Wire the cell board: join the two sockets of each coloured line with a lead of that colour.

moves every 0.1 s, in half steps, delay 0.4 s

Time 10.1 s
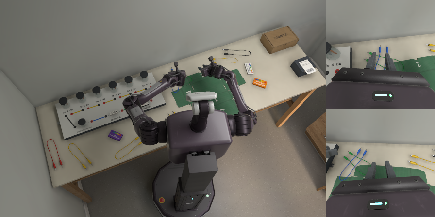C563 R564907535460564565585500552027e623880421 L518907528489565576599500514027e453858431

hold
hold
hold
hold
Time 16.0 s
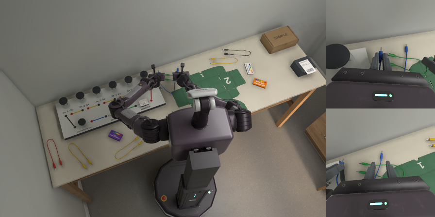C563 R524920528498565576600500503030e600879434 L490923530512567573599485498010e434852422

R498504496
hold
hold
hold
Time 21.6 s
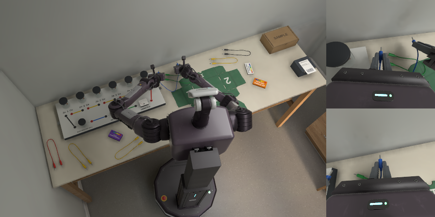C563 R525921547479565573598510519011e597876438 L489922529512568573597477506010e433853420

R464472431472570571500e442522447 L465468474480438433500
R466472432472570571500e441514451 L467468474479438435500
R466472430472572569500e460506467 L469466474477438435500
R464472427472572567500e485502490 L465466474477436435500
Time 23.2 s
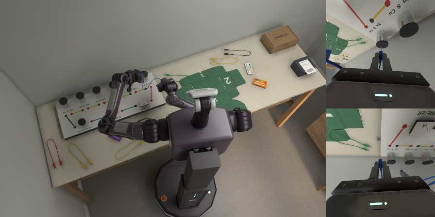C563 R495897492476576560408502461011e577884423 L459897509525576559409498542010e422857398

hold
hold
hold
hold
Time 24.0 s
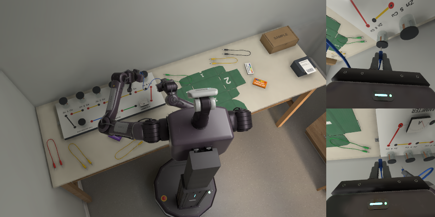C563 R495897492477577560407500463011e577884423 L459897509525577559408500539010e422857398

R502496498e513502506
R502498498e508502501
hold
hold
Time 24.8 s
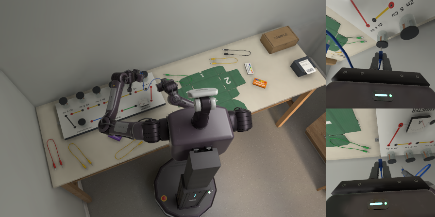C563 R495897492476577559407500463011e580884425 L459896509525577559408500539010e422857398

B499515545
B498519556
B498522564
B497523568
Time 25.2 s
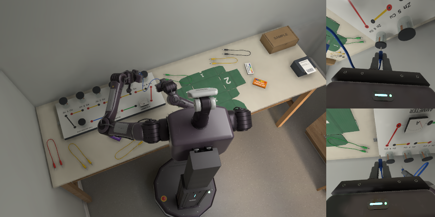C563 R490897490474577559408500460011e575884426 L454896507523577560407500536010e418857392

B497524570
B497523569
B498521565
B498519557
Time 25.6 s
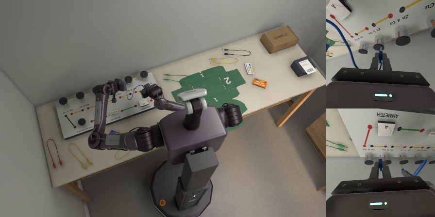C563 R458897476464577553417500444011e553884430 L420897486512577563402500519010e406857365

B499516547
B499511534
B500506520
hold
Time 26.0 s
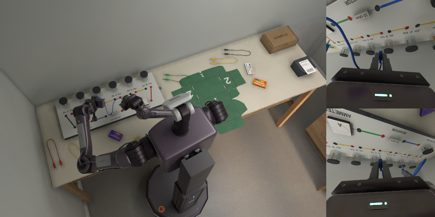C563 R427897454454577545431500428011e531884428 L388897455499577564400500498010e399857335

hold
hold
hold
hold
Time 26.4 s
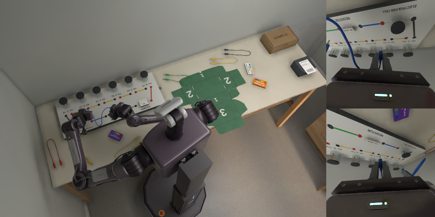C563 R415897442450577540437500422011e523884427 L376896440493577564401500489010e398857325

hold
hold
hold
hold
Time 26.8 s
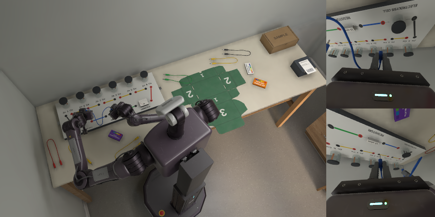C563 R416897443450577540437500422011e523884427 L377896441493577564401500489010e398857325

hold
hold
hold
hold
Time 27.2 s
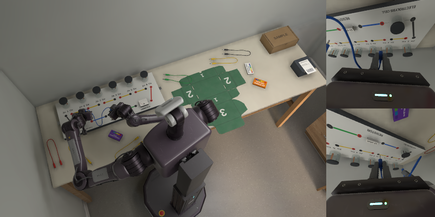C563 R416897443450577540437500422011e523884427 L376897441493577564401500489010e398857325

L503502500
L503510500
L506528499
L506544499
L504558501
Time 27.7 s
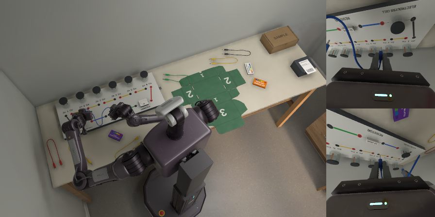C563 R416897443450577540437500422011e523884427 L376897441493577564401500489010e398857325

L504566501
L506566499
L504560501
L504544501
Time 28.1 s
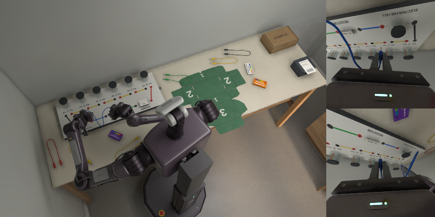C563 R416897443450577540437500422011e523884427 L376905441493577564401500489010e400860324

L504526498
L503508500
L503500500
hold
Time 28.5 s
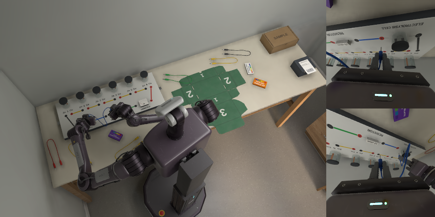C563 R416897443450577540437500422011e523884427 L377919441493577564401501489010e403864324

hold
L503500500
L501504498
L501508498
L503512500
L503516500
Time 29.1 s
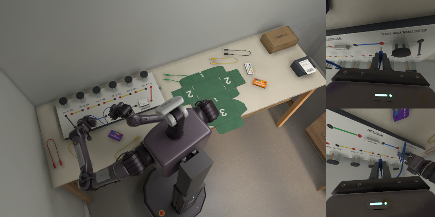C563 R416897443450577540437500422011e523884427 L377922441493577564401500489010e403864324

L503516500
L504510498
L504506498
hold
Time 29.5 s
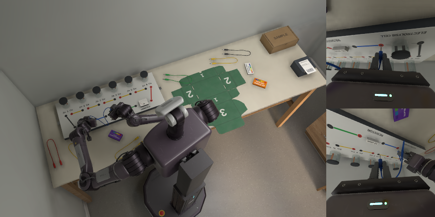C563 R416897443450577540437500422011e523884427 L377924441493577564401500489010e404865325

hold
hold
L503506500
L503514500
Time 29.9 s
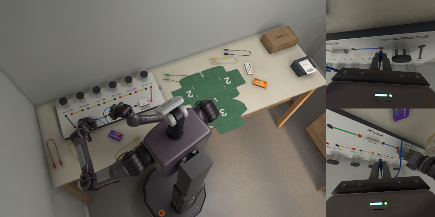C563 R416897443450577540437500422011e523884427 L377926441493576564401500489010e404866325

L503524500
L503530500499500502500
L504532498
L504532498
hold
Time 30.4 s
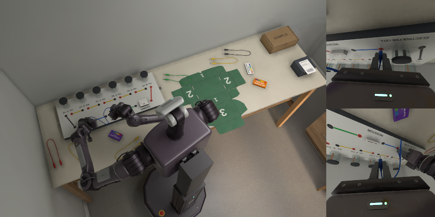C563 R416897443450577540437500422011e523884427 L377928441493576564401500489010e405866325

L502528497
L502522497
L502512497
L504504498
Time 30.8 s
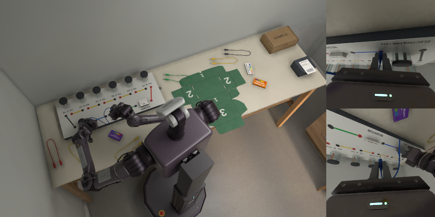C563 R416896442450577540437500422011e523884426 L377929441492575566401499489010e405867325

L504498498
L504496498
hold
hold
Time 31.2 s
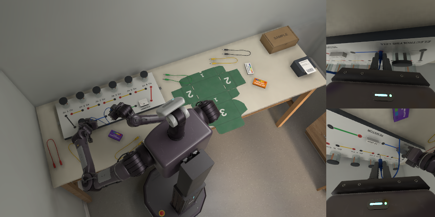C563 R416897443450577540437500422011e523884426 L377929441493575565401500489010e405867325

hold
hold
L504498498500500500510
hold
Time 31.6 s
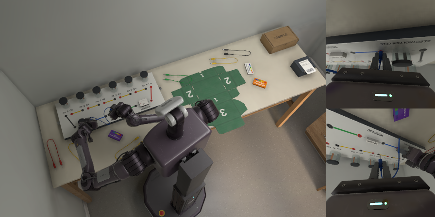C563 R416897443450577540437500422011e523884427 L377929441493576564401500489010e405867325

hold
hold
hold
hold
hold
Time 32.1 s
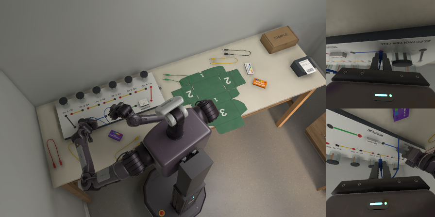C563 R416897443450577540437500422011e523884427 L377929441492576564401500489010e405867325

Re505502504
Re512500511
Re512500511
Re510502510
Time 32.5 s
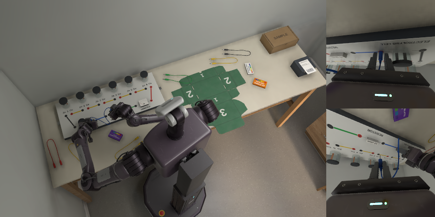C563 R416897443450577540437500422011e523884427 L377929441493577564401500489020e405867325

Re510502510
hold
Re506500505
R501500498 L501496498
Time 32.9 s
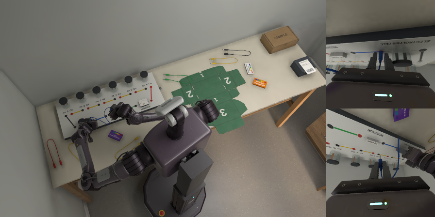C563 R416897443450577541437501422011e526884431 L377929441493577564401500489020e405867325

R494502505 L502488494
R479508509e483496493 L505476486
R452520522 L504460474
R433530531 L499448467
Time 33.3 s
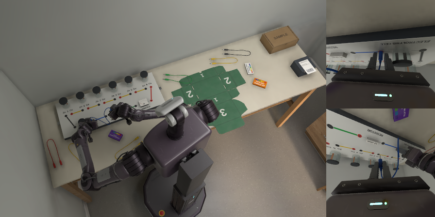C563 R416897443450577541437500422011e527883433 L377929441493577564401500489020e405867325

R442544525 L474448468
R464556519500500503500 L447454474
R485564511 L425452480
R500564503 L419450488499502502500
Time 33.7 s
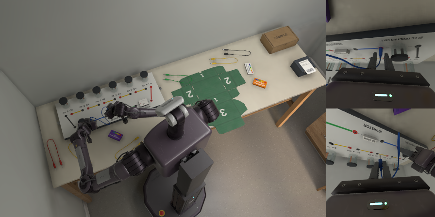C563 R406901448451577540437500422011e520881430 L377921436492576564401500489020e403863319

R506552499 L445454512499508509500
R506538499 L481460540497516520500
R503520500 L507464562492530541500
L521466572488544561507
